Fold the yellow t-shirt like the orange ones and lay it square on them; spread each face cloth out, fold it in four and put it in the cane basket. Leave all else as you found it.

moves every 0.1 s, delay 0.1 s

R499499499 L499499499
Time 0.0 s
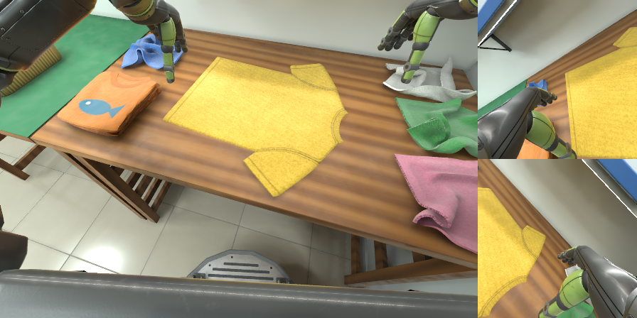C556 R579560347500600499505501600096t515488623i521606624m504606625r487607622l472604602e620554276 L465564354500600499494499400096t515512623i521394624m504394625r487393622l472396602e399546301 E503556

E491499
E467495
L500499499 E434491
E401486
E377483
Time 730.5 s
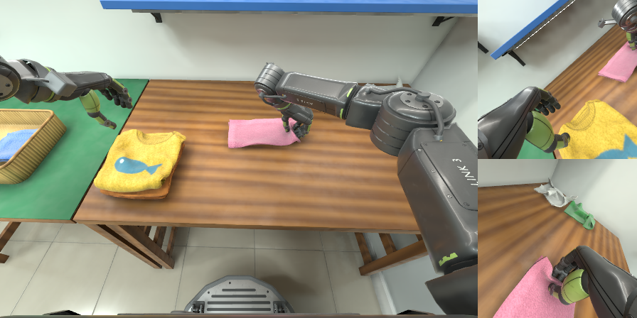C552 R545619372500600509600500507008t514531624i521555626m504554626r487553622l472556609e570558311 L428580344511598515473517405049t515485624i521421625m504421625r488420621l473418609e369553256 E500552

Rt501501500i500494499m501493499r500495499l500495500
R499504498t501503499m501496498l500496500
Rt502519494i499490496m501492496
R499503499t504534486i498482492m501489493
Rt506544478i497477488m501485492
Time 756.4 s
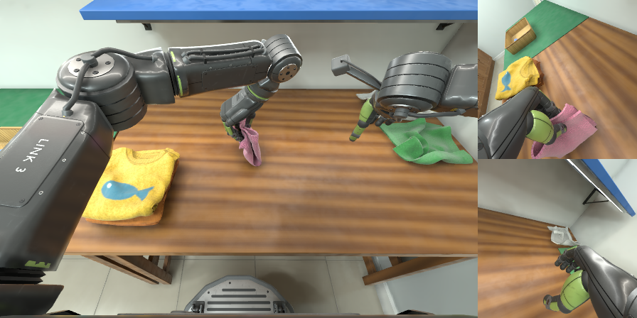C552 R572585338502599513566489574060t515509624i521584625m504584625r488585622l472587609e620532271 L501599350517598509599483500004t515469625i521449626m503450627r488453622l472451609e451544311 E500552

hold
L497495493500502501500e499489499
L495491485500503502500e494478497
L492486478500505504500e492471495
L489483474500507505500e491470494
L487481475500508505500e491465491
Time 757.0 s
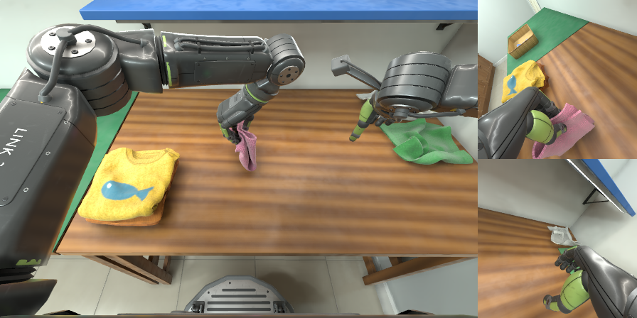C552 R572585337502599513566489575060t515509624i521584625m504584625r488585622l472587609e620531271 L499595343513599509599487494004t515468625i521449626m502450627r488453622l472451609e449536310 E500552

L486481479500509504500e492463488
L484480484499509504500e491465487
L483478488499510504500e489470487
L482477490500511503500e484476488
L481477491500511503500e480482489
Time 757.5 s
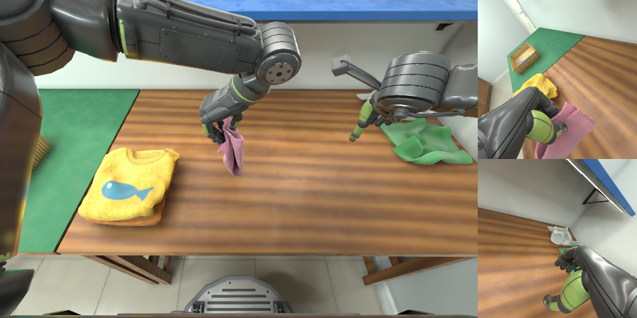C552 R573585338501599513566489574060t515509624i521584625m504584625r488585622l472587609e620532272 L491584335507600507597495477003t516468625i521449626m502450627r488453622l472451609e443517304 E500552

L479476492500511503500e477484489
L478475493500512502500e476485488
L479476495500511502500e478482484
L482479497500510502500e483480482
L486484498500508501500e486486486
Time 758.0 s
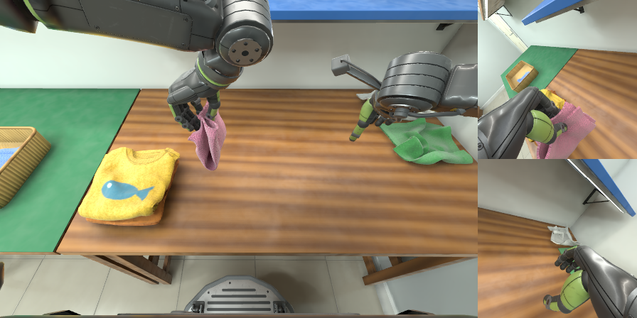C552 R573585338502599513566489575060t515509624i521584625m504584625r488585622l472587609e620531272 L480572331504600506590499457003t517468625i521448626m502450627r488453622l472451609e431507297 E500552

L489489499500505501500
L494494499500503500500
L498497499500501500500
hold
hold
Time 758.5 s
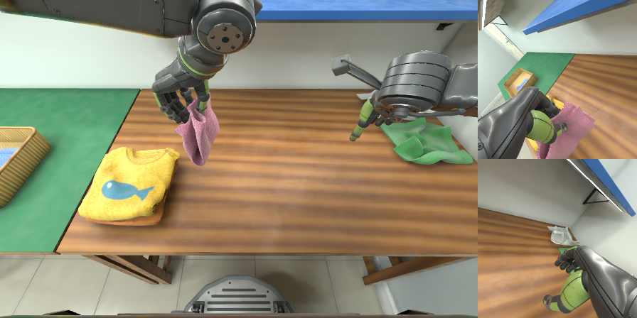C552 R573585338502599513566489574060t515509624i521584625m504584625r488585622l472587609e620532271 L476568331503600506587500450003t517468625i521448626m502450627r488453622l472451609e426503292 E500552

hold
hold
B498507500
B495518500
B492531500
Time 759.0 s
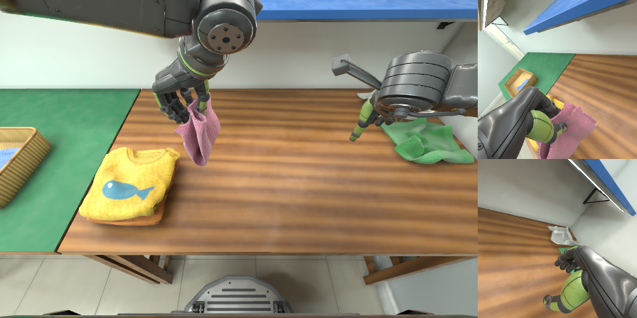C552 R572585338501599513566490574060t515509624i521584625m504584625r488585622l472587609e619531271 L476568331503600506587500450003t517468625i521448626m502450627r488453622l472451609e426503292 E500552

B489542501
B486551501
B484557500
B483559500
B483560501
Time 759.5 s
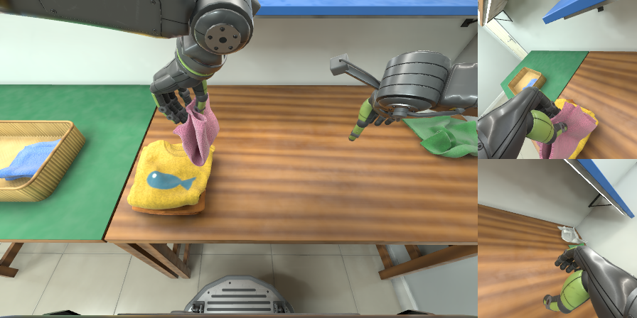C552 R572584338502599513566489575060t515509624i521584625m504584625r488585622l472587609e623531273 L476568331503600506587500450003t517468625i521448626m502450627r488453622l472451609e429503293 E500552

B484558501
B486553500
B488546500
B490536500
B493524501
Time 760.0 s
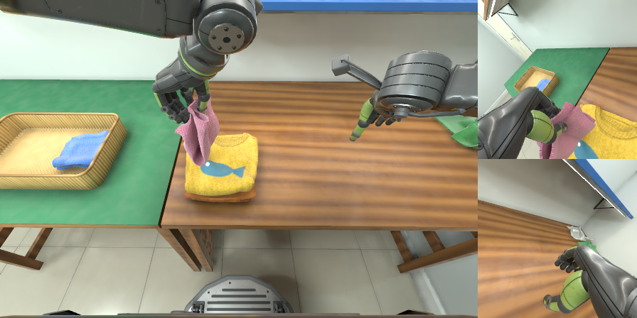C552 R573585338502599513566489574060t515509624i521584625m504584625r488585622l472587609e623532272 L477568331504600506587500450003t517468625i521448626m502450627r488453622l472451609e430503293 E500552

B497511500
hold
hold
hold
hold
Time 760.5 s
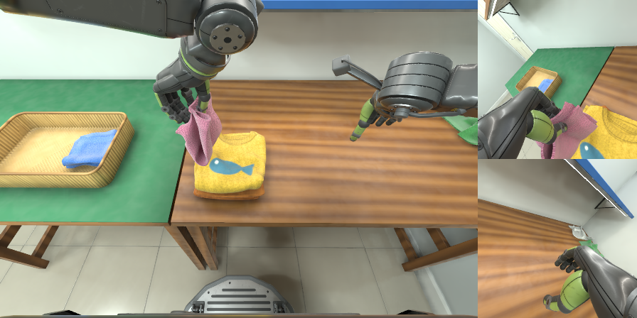C552 R573585338501599513566490574060t515509624i521584625m504584625r488585622l472587609e619532271 L476568331503600506587500450003t517468625i521448626m502450627r488453622l472451609e426503292 E500552

hold
hold
hold
hold
hold
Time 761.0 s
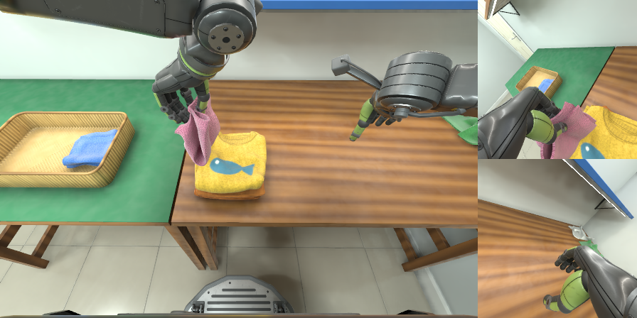C552 R573585338502599513566489575060t515509624i521584625m504584625r488585622l472587609e620532272 L476568331503600506587500450003t517468625i521448626m502450627r488453622l472451609e426503292 E500552

hold
hold
R498498499 L490499500500499500500e495495494
L481499501500498500500e490491489
L470499502500497499500e480495488
L463499503499497499500
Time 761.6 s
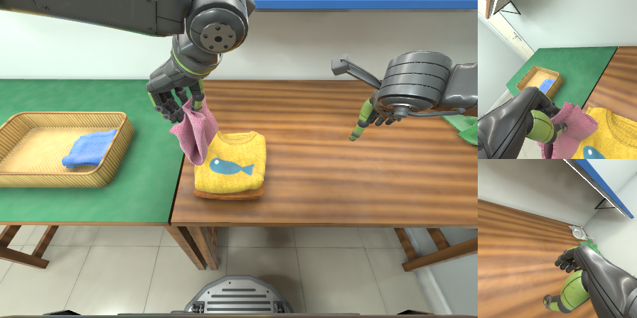C552 R572585338501599513566489574060t515509624i521584625m504584625r488585622l472587609e620531272 L473568332503600506588500452003t517468625i521448626m502450627r488453622l472451609e424501290 E500552

L459499504499496500500
R499499499 L460499504500496500500
L461499504500496499500
L461499504499495499500
L460499505499495499500e475506487
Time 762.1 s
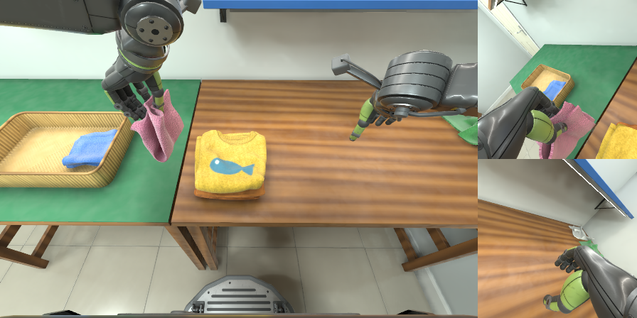C552 R573585338502599513566489574060t515509624i521584625m504584625r488585622l472587609e620531272 L452568334504600505591498458003t517468625i521448626m502450627r488453622l472451609e408504284 E500552

L461499505499496499500
L461499505500496499500
L462500504500495499500
L462499505499495499500
L462499505499495499500
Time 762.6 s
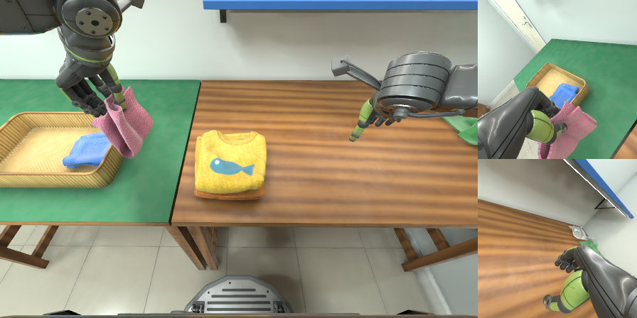C552 R573585338502599513566489575060t515509624i521584625m504584625r488585622l472587609e620532272 L431569337506600504594496466003t517468625i521448626m502450627r488453622l472451609e395509277 E500552

L462499505500495499500
L463499505500495498500
L463500505500495498500
L463502506500495498500
L464505506499495498500
